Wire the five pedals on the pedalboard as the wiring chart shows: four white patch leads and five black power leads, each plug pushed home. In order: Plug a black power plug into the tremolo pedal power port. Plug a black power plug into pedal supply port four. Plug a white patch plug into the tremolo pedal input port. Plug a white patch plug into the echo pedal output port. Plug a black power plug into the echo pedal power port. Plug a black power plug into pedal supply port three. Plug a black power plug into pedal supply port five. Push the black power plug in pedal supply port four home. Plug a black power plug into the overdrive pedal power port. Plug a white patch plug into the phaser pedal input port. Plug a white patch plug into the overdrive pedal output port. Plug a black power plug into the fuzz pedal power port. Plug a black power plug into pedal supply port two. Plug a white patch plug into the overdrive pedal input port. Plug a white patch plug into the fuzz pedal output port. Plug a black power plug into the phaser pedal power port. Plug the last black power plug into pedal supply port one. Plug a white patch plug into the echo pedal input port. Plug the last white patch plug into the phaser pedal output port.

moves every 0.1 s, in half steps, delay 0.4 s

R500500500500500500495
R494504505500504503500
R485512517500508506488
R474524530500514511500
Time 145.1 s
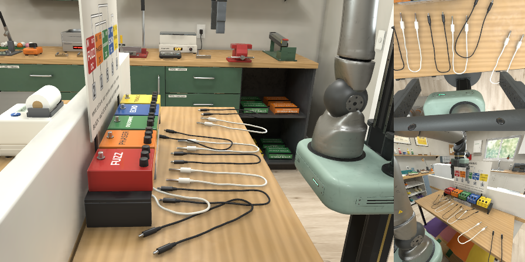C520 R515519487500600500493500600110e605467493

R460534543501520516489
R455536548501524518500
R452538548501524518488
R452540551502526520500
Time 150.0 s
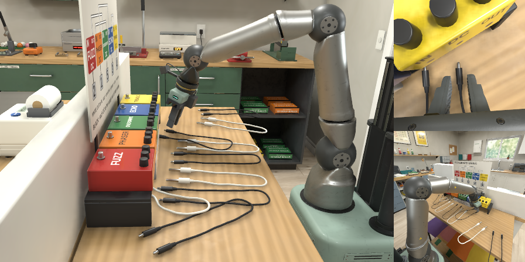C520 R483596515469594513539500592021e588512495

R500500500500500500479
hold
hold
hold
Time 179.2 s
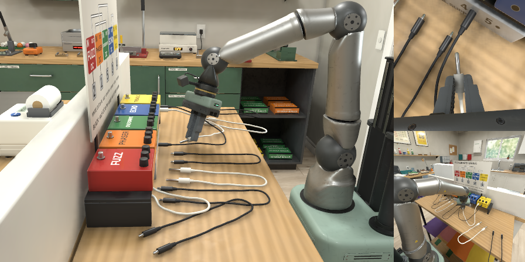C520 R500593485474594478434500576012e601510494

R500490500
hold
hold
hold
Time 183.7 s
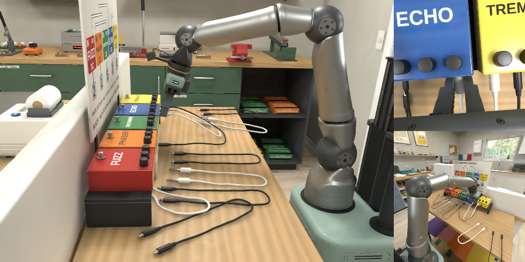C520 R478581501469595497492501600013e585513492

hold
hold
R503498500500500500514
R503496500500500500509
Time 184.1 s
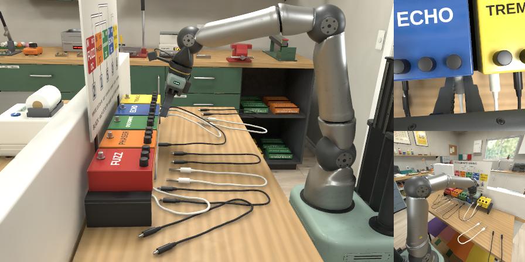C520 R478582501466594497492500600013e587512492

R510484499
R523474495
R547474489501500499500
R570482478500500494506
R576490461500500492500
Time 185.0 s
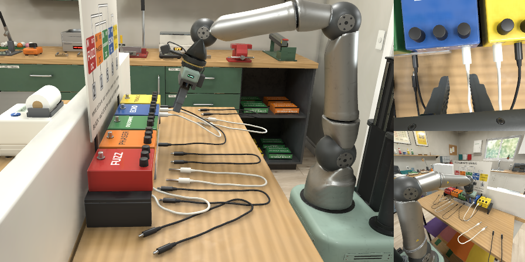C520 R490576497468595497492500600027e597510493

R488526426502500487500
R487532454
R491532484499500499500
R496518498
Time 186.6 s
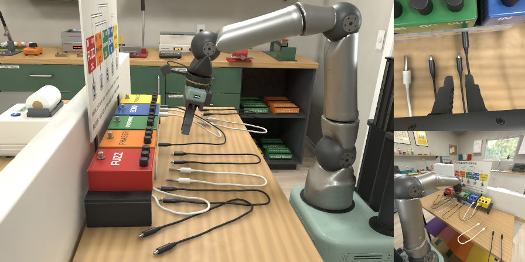C520 R496585472477597498493500600007e596511490

R486530500500500503521
R492516500500500500500
hold
hold
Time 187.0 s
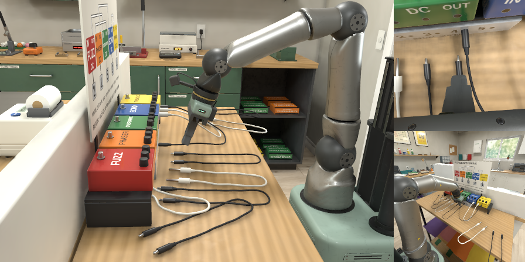C520 R496594472466594498494500600000e600510491

R499500499
R493512498
R487522498
R492518500
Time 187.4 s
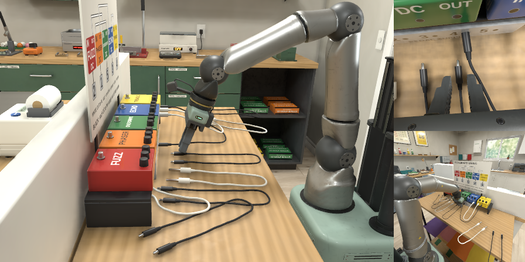C520 R494597472466594498493500600021e597510491

R497506500
hold
hold
R500500494
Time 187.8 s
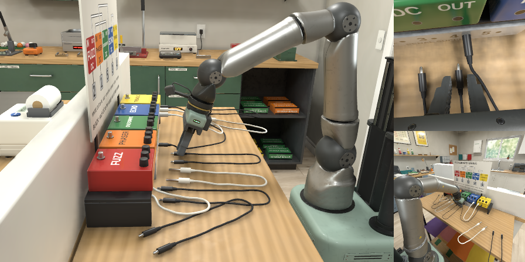C520 R492600472466594498494500600021e595511490

R500500492500500500479
R500500494
hold
hold
hold
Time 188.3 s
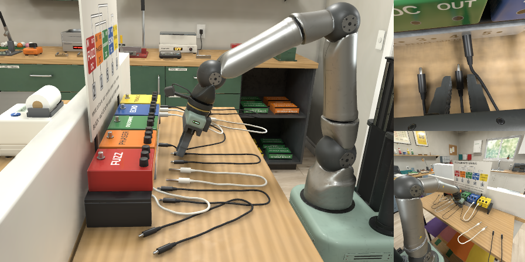C520 R493600472466594498494500600021e595511490

hold
hold
hold
R511482500
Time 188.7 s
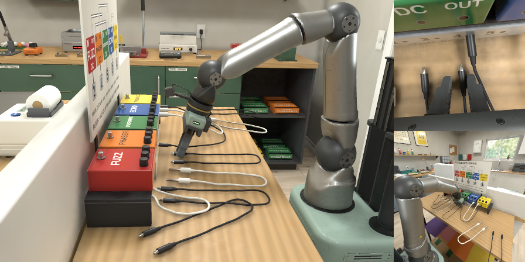C520 R493600471466594498494500600010e595511490

R521462502
R528440501
R527426502
R517420512
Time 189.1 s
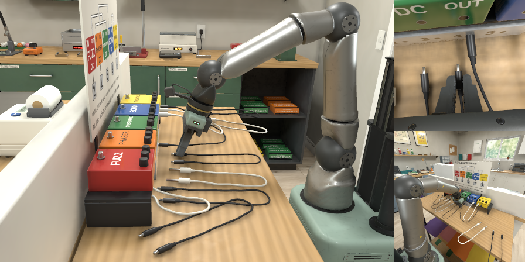C520 R493600471466594498494500600010e595511490

R498426524
R473452550
R457478574500498500500
R448498582
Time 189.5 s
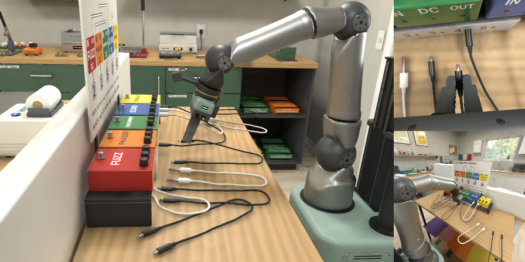C520 R498587471466594498494500600010e604510492

R453510572
R465524547
R479528525
R491518508
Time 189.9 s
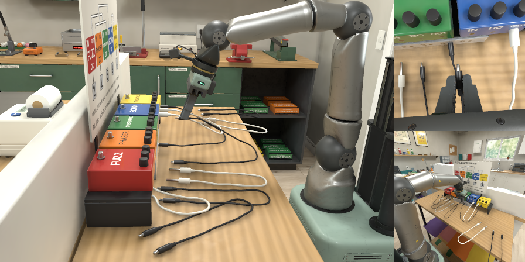C520 R493576482466594498493500600010e603510493

hold
hold
R500500500
hold
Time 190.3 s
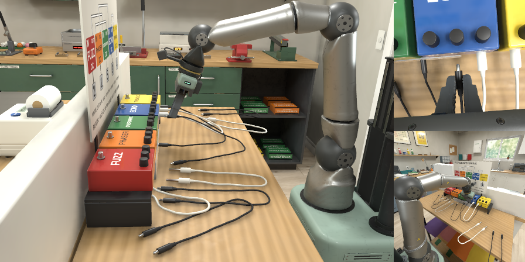C520 R486580493466594497493500600010e595511492

R492500500
R482500498
R477500499
R477500499
R477500499
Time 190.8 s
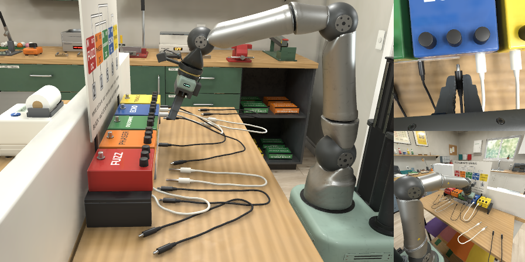C520 R485581493466594498493500600010e594511492

R477500499
R483500499
hold
R491500503
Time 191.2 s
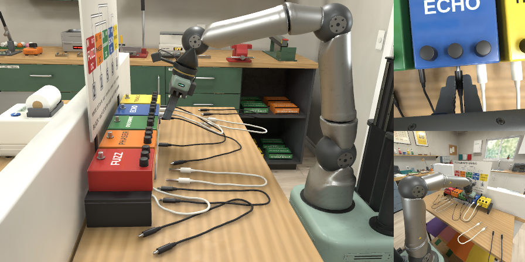C520 R481581493467594498492500600010e590512492

R497500503
R499500501
hold
hold
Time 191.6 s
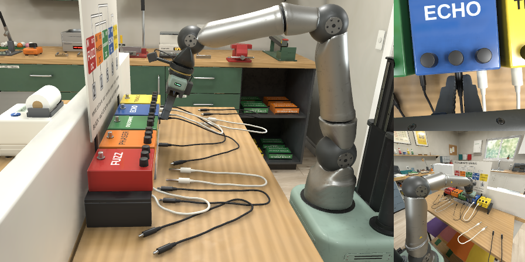C520 R480581493468595497492500600010e588512491

R499500501500500500515
R497500503500500500508
R499500501
hold
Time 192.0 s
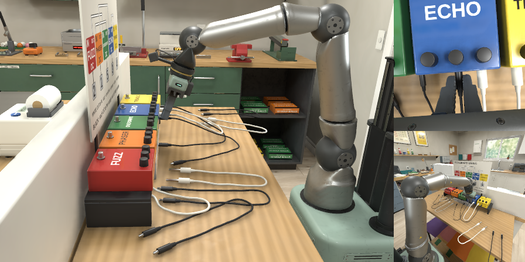C520 R480581493466594497492500600010e589512492

R504490496
R509474492
R518462475499494501500
R528462449500484500500
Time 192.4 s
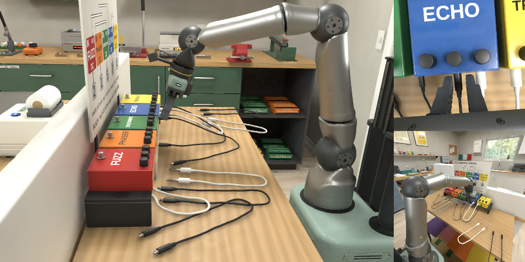C520 R480581493467594497492500600018e589512492

R536470428500478500505
R539486413500476500500
R538502409500476500503
R534514408500476500500
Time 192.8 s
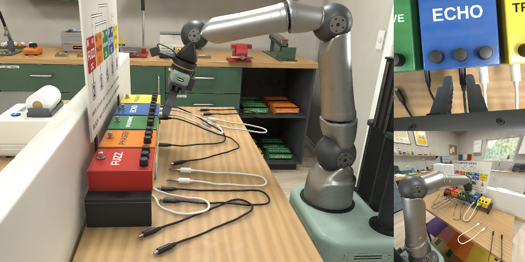C520 R482576490466594496491500600018e592511492

R526534420500480500500
R516556444500484500500
R504564466
R499554484
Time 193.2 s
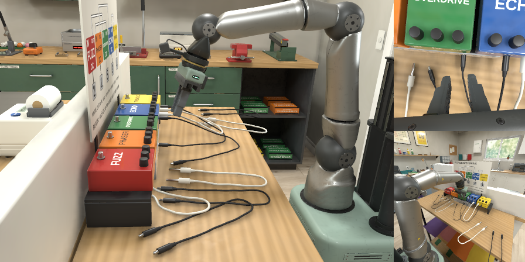C520 R490572472467594491473500596023e598510491

R497534494500498500500
hold
hold
R501500501
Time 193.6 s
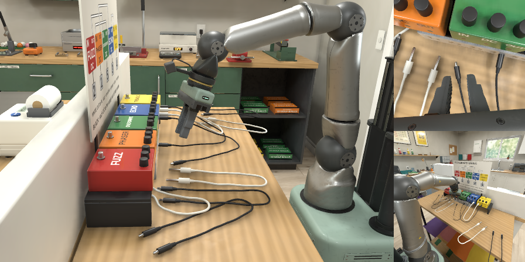C520 R494583459468594487462500593021e598510490

hold
R500508500500498500500
R497520500500494500500
R496534498499492499500
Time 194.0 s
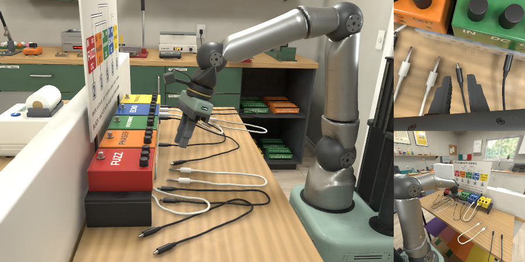C520 R493588458468594487461500592021e596511489

R494548497499490499500
R494546497500492500500
R496534498
R497520500
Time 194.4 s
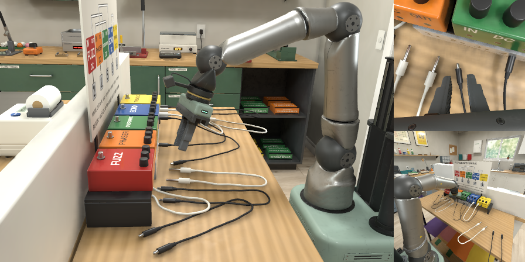C520 R493591458469594486459500591021e596511489

R499508499
hold
hold
R500500500500500500479
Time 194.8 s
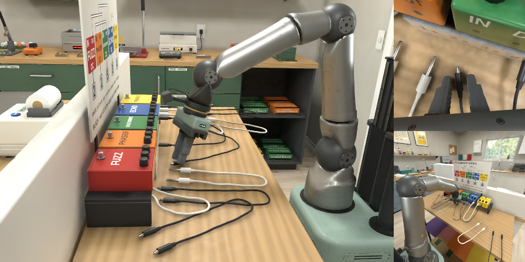C520 R492600458470594484455500589021e592511488

hold
hold
hold
R501490501
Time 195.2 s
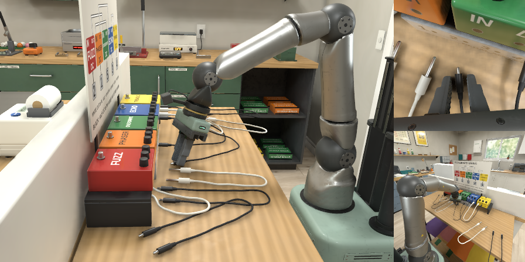C520 R492600457470594484455500589020e591512488

R503470503500502500500
R501454510500510500500
R497448517500520500500
R491460520500528500500
R487480521500534500500
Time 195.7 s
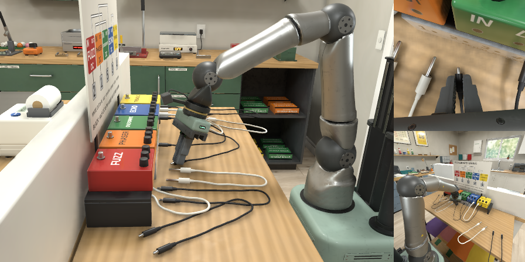C520 R492599458470594484455500589010e591511488

R482500519500534500500
R482510519500530500500
R484520515501524501500
R487530507501514501500
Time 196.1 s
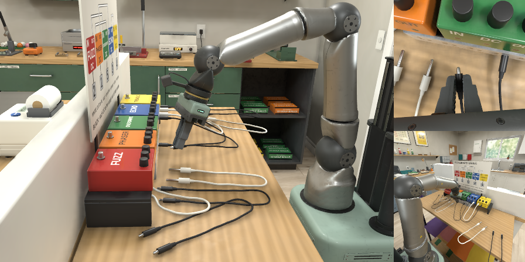C520 R491589461468594489468500595010e595511489

R491528503
R496512501500502500500
hold
hold
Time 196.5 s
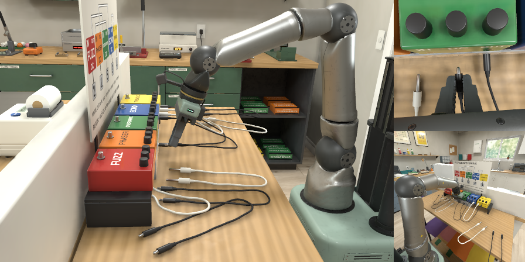C520 R488591465466594496490500600010e592511488

hold
R492500500
R483500499
R477502499
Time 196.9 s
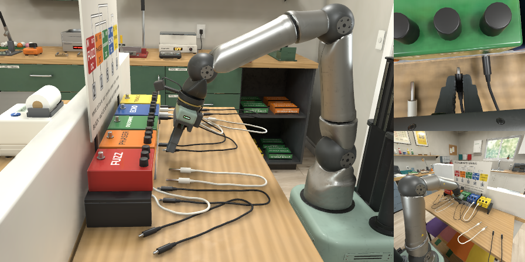C520 R487595465466594498493500600010e590512488

R479500498
R479500498
R477500499
R482500501
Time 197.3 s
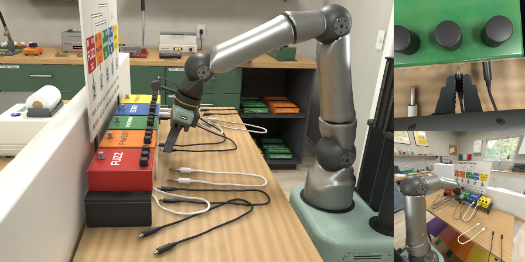C520 R484595465466594498493500600010e588512487

hold
R493500501
R499500501
R501500501
